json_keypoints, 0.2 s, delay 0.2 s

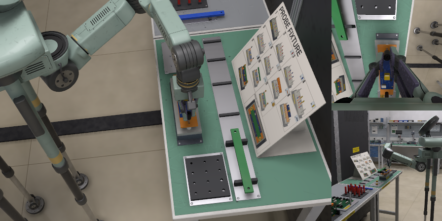R 536 -323 934, 0 0 -100, -93 37 0, 13. Camera 201 -952 1918, 23 55 -81, 89 -45 -6
{"arm": {"points": [535.7, -322.8, 1053.9, 551.4, -329.2, 934.0, 520.6, -316.9, 933.9]}}

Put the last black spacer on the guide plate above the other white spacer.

{"arm": {"points": [535.6, -322.9, 1051.4, 545.4, -327.0, 931.4, 526.5, -319.5, 931.3]}}
